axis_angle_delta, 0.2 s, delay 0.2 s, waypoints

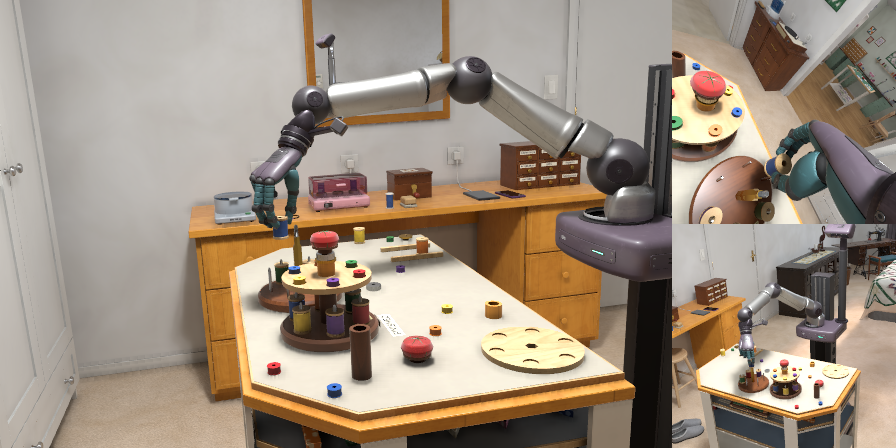R 746 -45 184, 0 -1 -100, 82 57 -1, 23, tips 15 28 124, 24 65 124, 6 66 125, -10 43 56, -22 42 51. Base. Camera 854 1082 432, -18 -96 -23, -98 20 -5

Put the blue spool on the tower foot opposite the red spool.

position: -0.2 2.7 -5.4; rotation: 0.11 0.04 0.99 4.0; gripper: 0.8; thumb: 0.0 0.8 -0.2; index: 0.0 -0.2 -0.1; middle: 0.0 -0.4 -0.2; ring: 0.0 -0.1 0.0; little: 0.0 0.0 0.0
base: 0.0 -0.1 0.0
